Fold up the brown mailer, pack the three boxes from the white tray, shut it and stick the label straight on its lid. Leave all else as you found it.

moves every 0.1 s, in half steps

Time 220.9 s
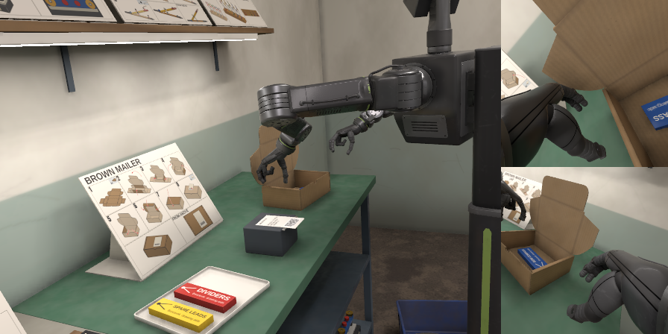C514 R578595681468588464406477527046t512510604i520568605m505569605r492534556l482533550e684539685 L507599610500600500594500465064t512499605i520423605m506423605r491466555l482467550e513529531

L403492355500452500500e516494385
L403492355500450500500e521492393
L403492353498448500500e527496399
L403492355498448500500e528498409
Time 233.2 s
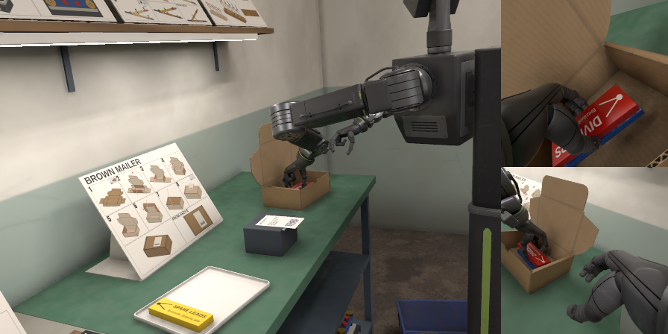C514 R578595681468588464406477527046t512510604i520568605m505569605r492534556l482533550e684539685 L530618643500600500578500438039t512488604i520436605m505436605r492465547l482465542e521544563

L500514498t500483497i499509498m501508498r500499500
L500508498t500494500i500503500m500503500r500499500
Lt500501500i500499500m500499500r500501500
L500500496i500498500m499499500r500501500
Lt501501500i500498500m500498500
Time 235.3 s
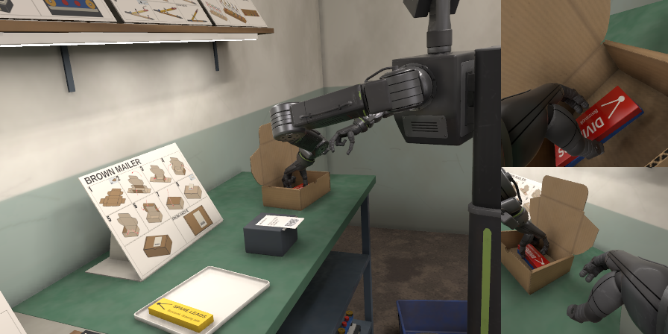C514 R578595681468588464406477527046t512510604i520568605m505569605r492534556l482533550e684539685 L530617643500600500578500438055t512495605i520428605m505427605r492466555l483467550e521544563

L500430498e490460496
L500422498e490454496
L495432488500498500500t500503500i500496500m500497500e489458487
L485454473500494500500
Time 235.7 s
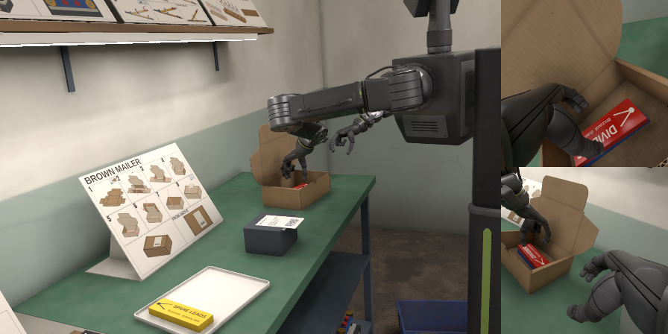C514 R578595681468588464406477527046t512510604i520568605m505569605r492534556l482533550e684539685 L529605643500600500579500438056t512495605i520427605m505427605r492466555l483467550e519538562

L467474446500488500500i500497500e482474457
L446482413500480500500e475464431
L427482386500474500500e473462405
L416482366500468498500e475466385
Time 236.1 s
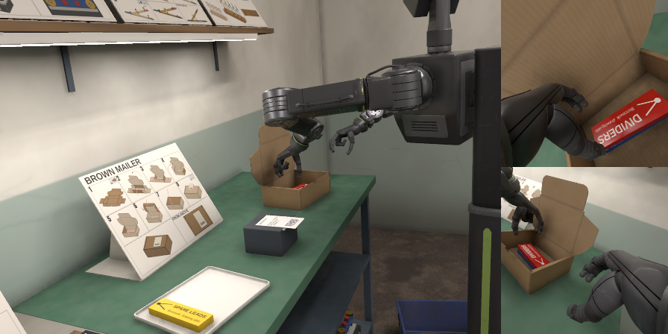C514 R578595681468588464406477527046t512510604i520568605m505569605r492534556l482533550e684539685 L524602635499600500583501444061t512497605i520424605m505424605r492466555l483467550e515532552

L409484357500464498500
L407486353498462500500
L405488351498460500500
L405490351498456500500e510492376
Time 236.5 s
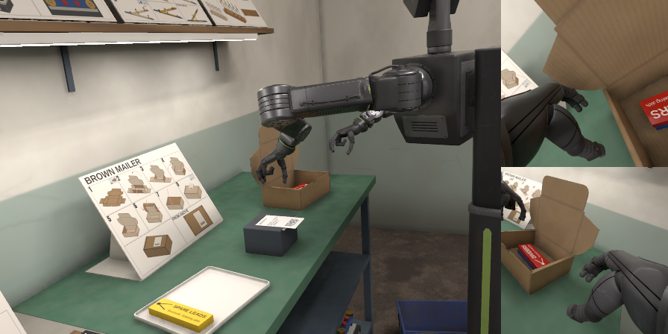C514 R578595681468588464406477527046t512510604i520568605m505569605r492534556l482533550e684539685 L509599612500600501592500461061t512497605i520424605m505424605r492466555l483467550e513530530

L403492351498454500500e518492381
L403494351498454500500e523490389
L403494353500454500500
L403494353500454500500
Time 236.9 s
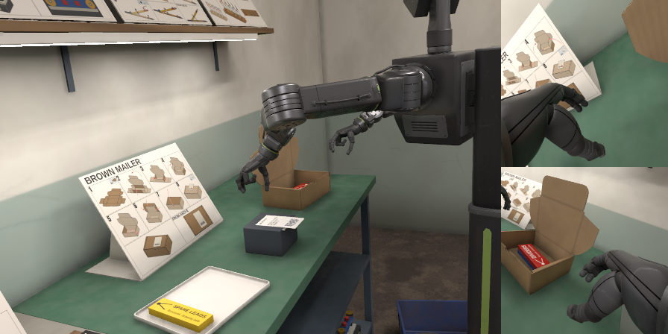C514 R578595681468588464406477527046t512510604i520568605m505569605r492534556l482533550e684539685 L491598586500600500599500488061t512497605i520424605m505424605r492466555l483467550e517528511

L403492353500454502500
L403492353498456502500
L405494351498456500500
L407494351498456500500
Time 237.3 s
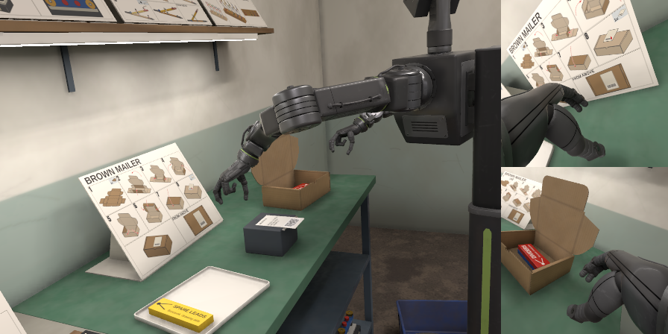C514 R578595681468588464406477527046t512510604i520568605m505569605r492534556l482533550e684539685 L475597562500600500599500514061t512497605i520424605m505424605r492466555l483467550e523529497

L419498348498454502500
L433504343498456502500
L452510338500456502500
L468514332500456502500
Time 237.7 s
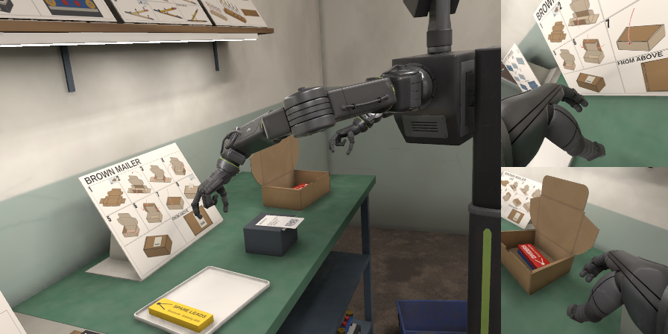C514 R578595681468588464406477527046t512510604i520568605m505569605r492534556l482533550e684539685 L463598537500600500593500538061t512497605i520424605m505424605r492466555l483467550e529530488

L478518329500458502500
L482520327498458502500
L484522327498458500500
L484522327498458500500
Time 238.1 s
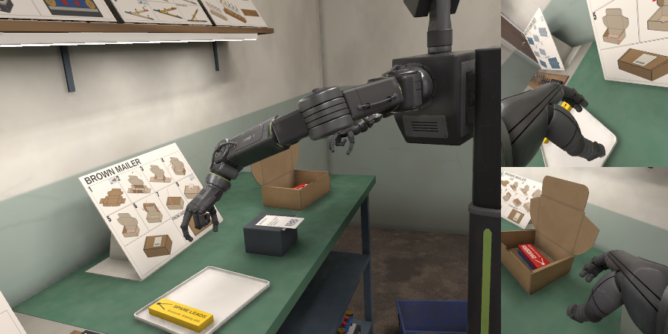C514 R578595681468588464406477527046t512510604i520568605m505569605r492534556l482533550e684539685 L459601509500600500581500559061t512497605i520424605m505424605r492466555l483467550e535530480

L484522327500458500500
L484524329500458502500
L482530335498462502500
L477538347498470502500
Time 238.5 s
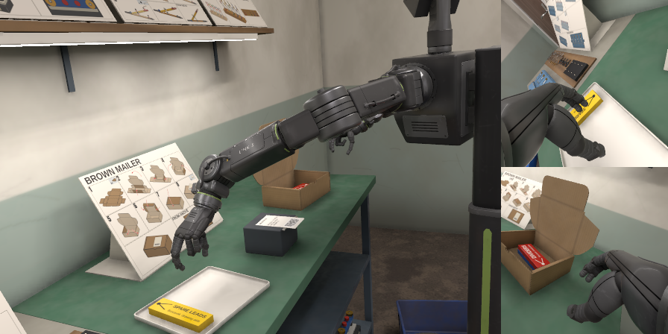C514 R578595681468588464406477527046t512510604i520568605m505569605r492534556l482533550e683539685 L456606481500600501565499576061t512497605i520424605m505424605r492466555l483467550e538530478

L476542373498480502500
L479540405
L483528441
L489516471
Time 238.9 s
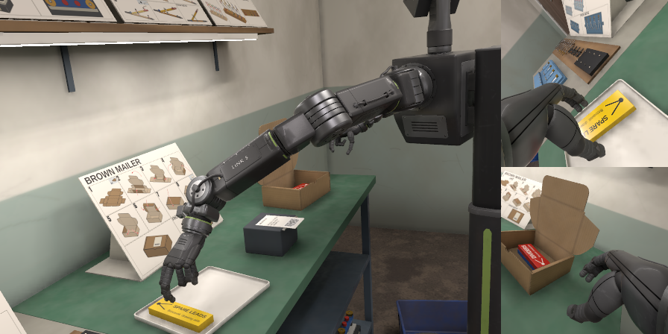C514 R577595681469588464406477527046t512510604i520568605m505569605r492534556l482533550e683539685 L452612463500600501558499581061t512497605i520424605m505424605r492466555l483467550e533532482

L496506490
hold
hold
hold
hold
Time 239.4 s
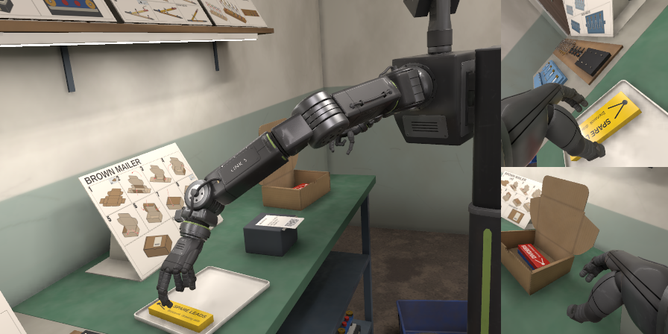C514 R577595681469588464406477527046t512510604i520568605m505569605r492534556l482533550e684539685 L451613462500600500558500581061t512497605i520424605m505424605r492466555l483467550e532533483

hold
L504498504
hold
hold
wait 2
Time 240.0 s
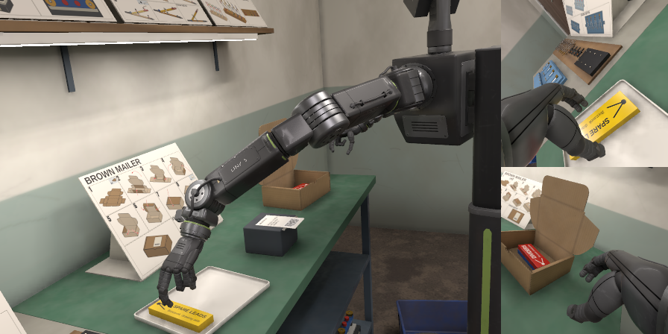C514 R577595681469588464406477527046t512510604i520568605m505569605r492534556l482533550e683539685 L451613463500600500558500581061t512497605i520424605m505424605r492466555l483467550e532533483

L500516496t501498500i500501500m500501500
L496534494t501493500i500503500m500503500r500500499l500500499
L496544494t500498500i500501500m500501500r499500500l499500500
L498540496t500501500
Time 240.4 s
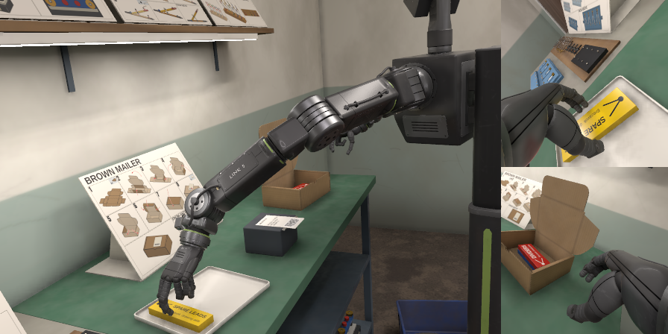C514 R577595681469588464406477527046t512510604i520568605m505569605r492534556l482533550e683539685 L451619462500600500558500581055t513493605i520426605m505426605r492466555l482467550e530535486

L502532498r500500501
L502522500t500497500i500503500m500503500l501500500
L502512498t500491500i500508500m500509500l501500500
L500506498t500488500i500512500m500512500
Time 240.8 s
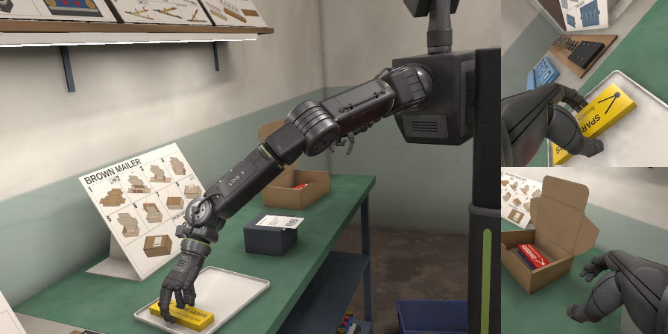C514 R578595681469588464406477527046t512510604i520568605m505569605r492534556l482533550e684539685 L451622462500600500558500581047t513490605i520430605m505431605r492466556l482467550e528538489

L500500496500498500500t500499500i500501500m500502500
L500498496t500494499i500502499m500502499r500500499l500500499
Lt501485497i499505499m500505498r500500497l500500498
Lt501478496i499511499m500510498
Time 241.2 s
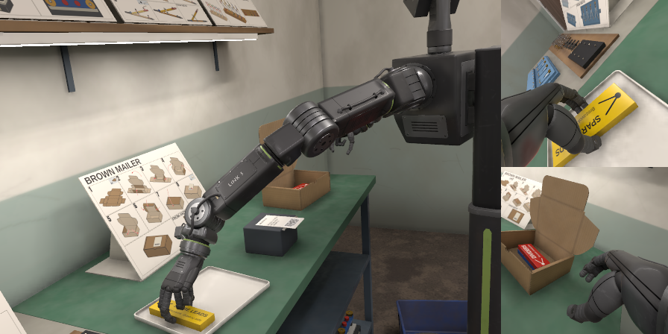C514 R577595681469588464406477527046t512510604i520568605m505569605r492534556l482533550e684539685 L450623461500600500558500582041t513486604i520433605m505433605r492466554l482467549e528539490

Lm500510498l501500498
Lt501480496i499512499m500512498r500500498l501499498
Li499512498m500512497r500500498
L502498500r500500498l500500498
L502494500r500500498l500500498
L502484500
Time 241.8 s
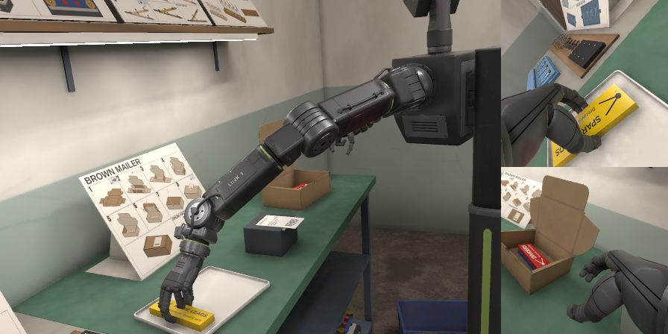C514 R577595681469588464406477527046t512510604i520568605m505569605r492534556l482533550e684539685 L450623461500600500558500582039t512486604i520434605m506434605r492467551l482467546e528539490

L502472500t502479495i499510498r500500498l500500498
L502460500
L506454504
L507454514r500499499l500499499
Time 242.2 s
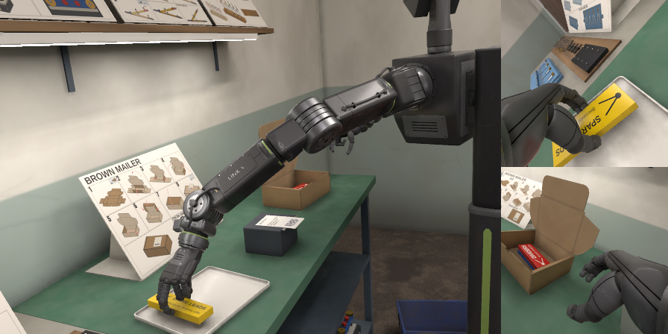C514 R577595681469588464406477527046t512510604i520568605m505569605r492534556l482533550e684539685 L450618461500600500558500582039t513486604i520434605m506434605r492467549l482467544e530536487

L512450535500502500500
L517442559500506500500
L518438585500514500500
L517442607500522500500r499499499l500499499
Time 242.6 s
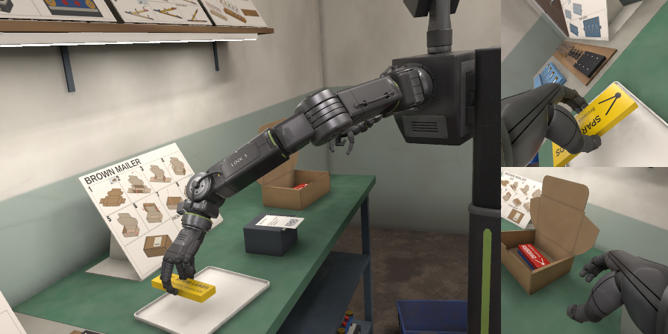C514 R577595681469588464406477527046t512510604i520568605m505569605r492534556l482533550e683539685 L452609469500600500560500580039t513486604i520434605m506434605r492466548l482466543e534531481

L512452625500530500500
L509464637500536500500
L507470643502540500500
L507474645502542500500
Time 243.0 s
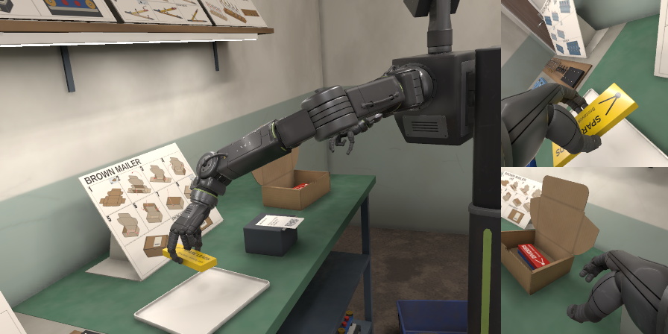C514 R577595681469588464406477527046t512510604i520568605m505569605r492534556l482533550e683539685 L454603490500600499573501568039t513486604i520434605m506434605r491465547l482465543e536530479

L507476645502542500500
L507476647500542498500
L509476647500542498500
L513478645500542500500
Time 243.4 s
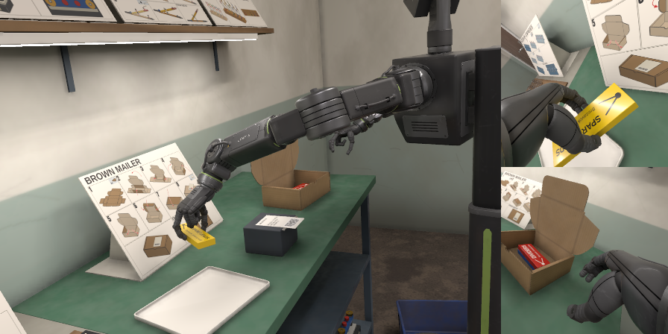C514 R578595681469588464406477527046t512510604i520568605m505569605r492534556l482533550e683539685 L454599511500600499586501551039t513486604i520434605m506434605r491465547l482465543e533530482

L523480639502542500500
L538486634502542500500
L554492629502542500500
Re498500502 L568498625502542500500e483498523
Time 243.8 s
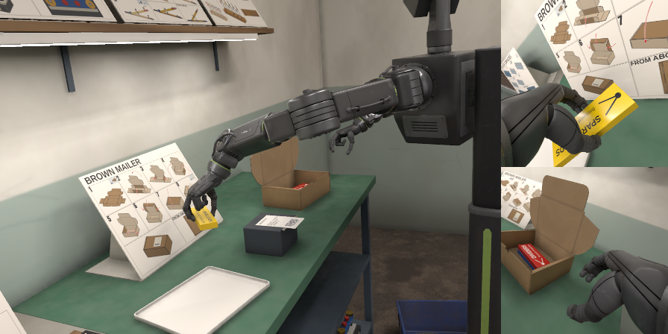C514 R577595681469588464406477527046t512510604i520568605m505569605r492534556l482533550e684539685 L458597533500600499595500530039t513486604i520434605m506434605r491465547l482465543e529531486

L576504624500544500500e481498525
L580504622500544500500e478500531
L582504620500542498500e476502535
L582504620502542498500e474506541
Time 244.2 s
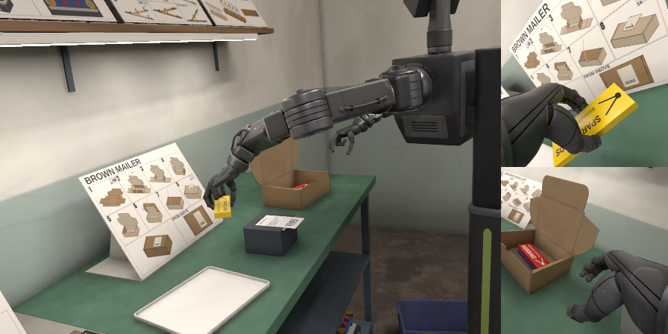C514 R578595681469588464406477527046t512510604i520568605m505569605r492534556l482533550e684538685 L470597554499600499600501506039t513486604i520434605m506434605r491465547l482465543e526531491

L584506620502542498500e470504551
L584506620500542498500
L584504620500542500500
L582504620500542500500
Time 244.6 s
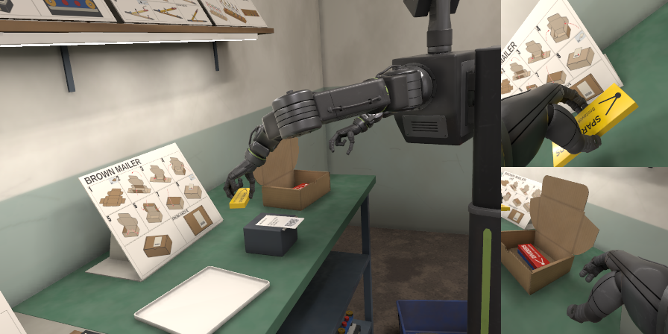C514 R578595681469588464406477527046t512510604i520568605m505569605r492534556l482533550e683538685 L485598576500600499598500479039t513486604i520434605m506434605r491465547l482465543e521532500

L584502618502540500500
L587500616502538498500e470506583
L589498614502534498500
L591494612500530500500
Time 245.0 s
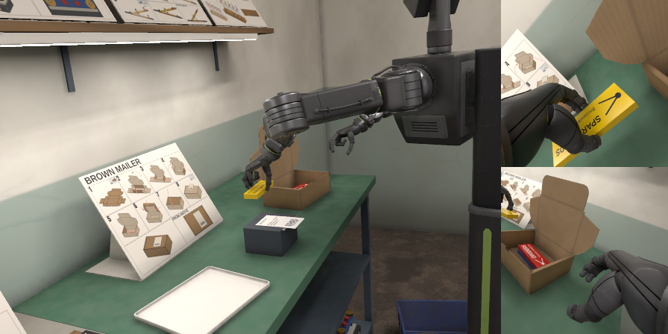C514 R578595681469588464406477527046t512510604i520568605m505569605r492534556l482533550e684539685 L498599596500600500591500459039t513486604i520434605m506434605r491465547l482465543e516533513

L593492611500526500500
L595490611500524500500e485506609
L595488611502522498500e492504618
L597488611502522498500e498488624
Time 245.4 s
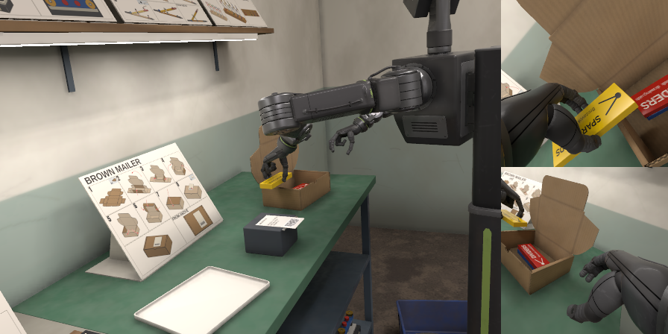C514 R578595681468588464406477527046t512510604i520568605m505569605r492534556l482533550e684539685 L511598612499600499585500448039t513486604i520434605m506434605r491465547l482465543e513534530

L597488611502522498500e506472630
L595488609500524500500e516464635
L593488607500522500500e524472629
L589488602502522500500e530472622
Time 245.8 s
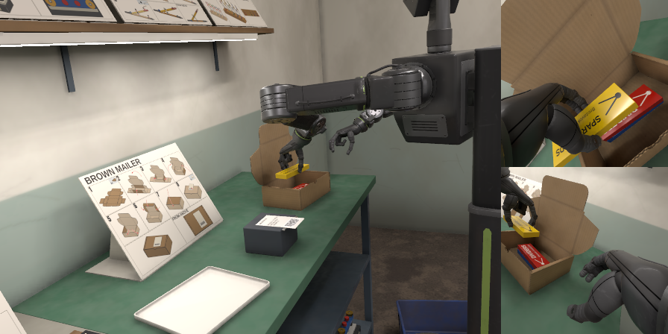C514 R578595681468588464406477527046t512510604i520568605m505569605r492534556l482533550e684538685 L528596632500600499577500436039t513486604i520434605m506434605r491465547l482465543e515530551

L578490588502518500500e535472606
L561492567502514500500e530478580
L540492542502510500500
L521496521
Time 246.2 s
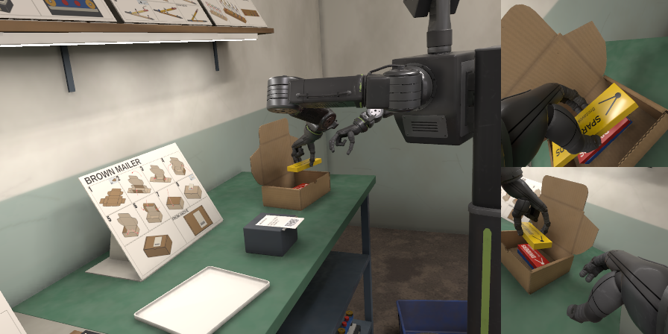C514 R578595681468588464406477527046t512510604i520568605m505569605r492534556l482533550e684538685 L539595644500600499572500430039t513486604i520434605m506434605r491465547l482465543e520526566

L508496506
hold
hold
hold
hold
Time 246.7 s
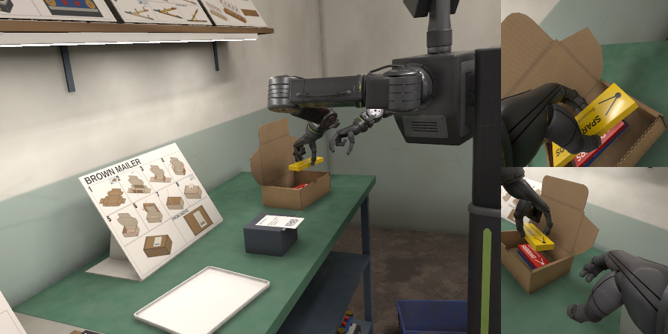C514 R578595681468588464406477527046t512510604i520568605m505569605r492534556l482533550e684538685 L541595646500600500570500429039t513486604i520434605m506434605r491465547l482465543e520526567

hold
L498498494
L498500492
hold
hold
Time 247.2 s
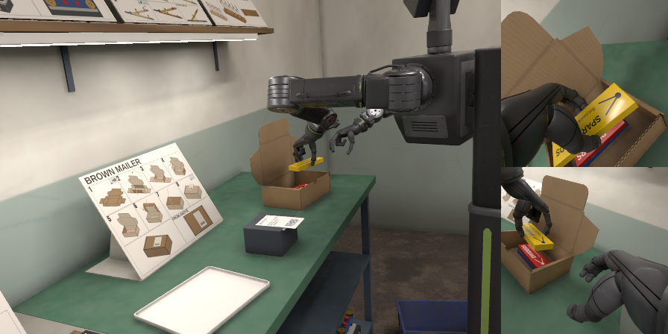C514 R578595681468588464406477527046t512510604i520568605m505569605r492534556l482533550e684538685 L540595646500600500570500429039t513486604i520434605m506434605r491465547l482465543e520526566

hold
L500498498
B501496508
B504489524
B506483538
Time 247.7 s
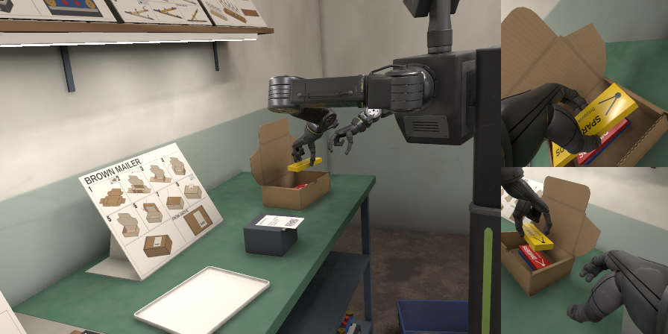C514 R575595681470588463406477524046t512510604i520568605m505569605r492534556l482533550e681538688 L538595644500600500572500431039t513486604i520434605m506434605r491465547l482465543e521526565

B507482541
B505485533
B502493516
hold
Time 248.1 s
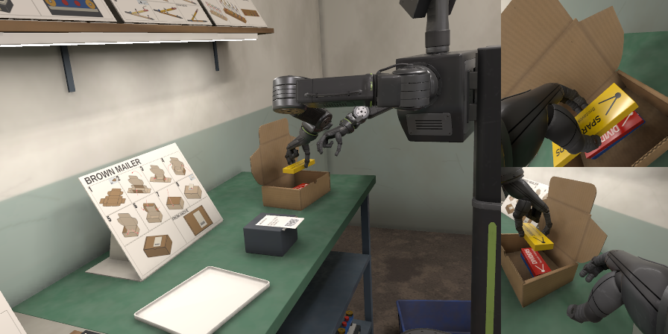C514 R566596681473588460404477515046t512510604i520568605m505569605r492534556l482533550e671538698 L533595642500600500578500438039t513486604i520434605m506434605r491465547l482465543e524526559

hold
hold
hold
hold
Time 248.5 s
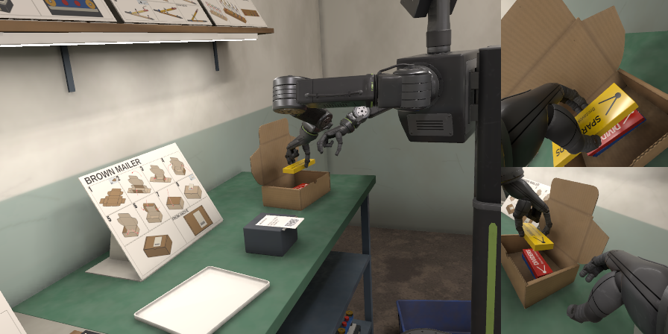C514 R566595680473588461404477515046t512510604i520568605m505569605r492534556l482533550e671538697 L533595641500600500578500438039t513486604i520434605m506434605r491465547l482465543e523526559

hold
hold
hold
hold
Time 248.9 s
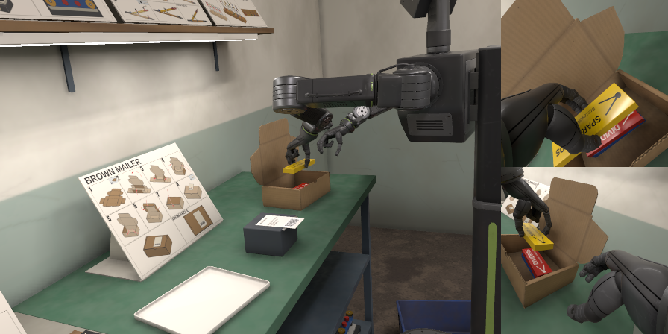C514 R566595681473588460404477515046t512510604i520568605m505569605r492534556l482533550e671538697 L534595641500600500578500438039t513486604i520434605m506434605r491465547l482465543e523526560

hold
Li500510499m498511497r500499499
hold
hold
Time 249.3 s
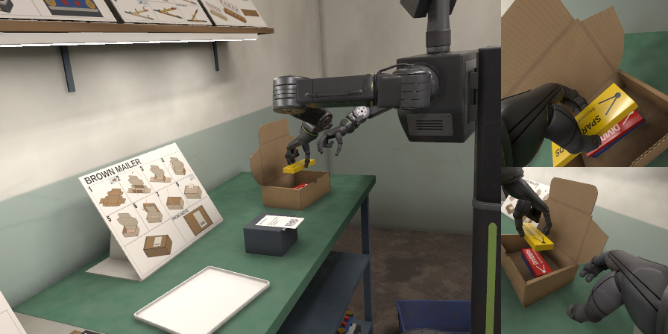C514 R566595681473588460404477515046t512510604i520568605m505569605r492534556l482533550e671538697 L534595641500600500578500438039t513486604i520434605m504434605r491464547l482465542e523526560

R500502496 L500502496
R500512496e496516500 L500512498e500514500
R500522498e498526500 L500522498e500526502
R500524498e498528500 L500524498e500528502
